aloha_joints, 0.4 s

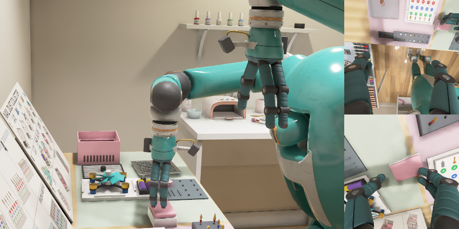R joints 100 27 -66 84 80 -96 7, 491 39 63, 1 -1 -100, 34 94 -1, 71, tips 0 -44 145, 12 43 147, -12 44 147. L joints 115 94 -56 114 -60 111 -35, 383 302 318, 0 0 -100, 0 -100 0, 126, tips 0 75 145, 12 -74 147, -12 -74 147. Torso joints 420. Base. Camera 746 1070 481, -25 -95 -21, -97 25 4
[2.006, 1.632, -0.978, 1.988, -1.053, 1.934, -0.611, 1.00, 0.000, 0.075, 0.145, 0.012, -0.074, 0.147, -0.012, -0.074, 0.147, 1.751, 0.467, -1.152, 1.468, 1.391, -1.669, 0.120, 0.56, 0.000, -0.044, 0.145, 0.012, 0.043, 0.147, -0.012, 0.044, 0.147, 0.420, 0.000, 0.000, 0.000]

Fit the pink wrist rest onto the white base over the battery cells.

[2.006, 1.633, -0.978, 1.988, -1.052, 1.933, -0.612, 1.00, 0.000, 0.075, 0.145, 0.012, -0.074, 0.147, -0.012, -0.074, 0.147, 1.784, 0.421, -1.190, 1.418, 1.409, -1.642, -0.199, 0.56, 0.000, -0.045, 0.145, 0.012, 0.044, 0.147, -0.012, 0.043, 0.147, 0.420, 0.000, 0.000, 0.000]
